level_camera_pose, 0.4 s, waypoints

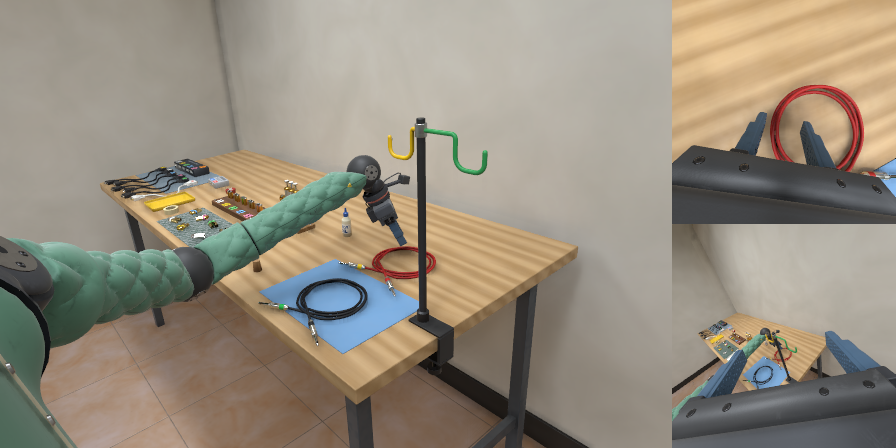R 176 -51 451, 12 22 97, 99 0 -12, 110. L 132 527 1151, 42 91 1, 2 0 -100, 48. Camera 576, -3 38 92, 100 8 0
R544487363512522597599500488110 L533632538542591501502500400048

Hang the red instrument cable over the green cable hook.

L535641539
